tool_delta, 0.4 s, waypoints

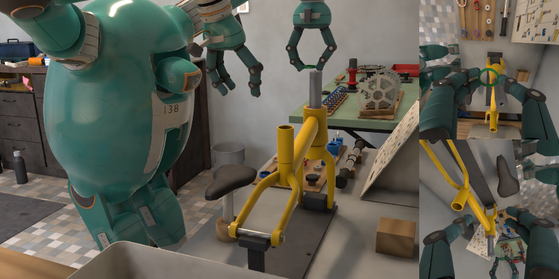R 51 162 851, 26 94 24, -67 0 74, 58, tips 0 -38 145, 12 37 147, -12 37 147. L 237 160 1081, -3 100 1, 89 3 -46, 29, tips 0 23 145, 12 -23 146, -12 -22 146. Base. Camera 522, -2 30 95, 100 6 0

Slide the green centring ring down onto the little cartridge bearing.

R499500499500500500499t500501500i500500500m500500500 L444528478500500500485t500487496i500511497m500510497 B500500500
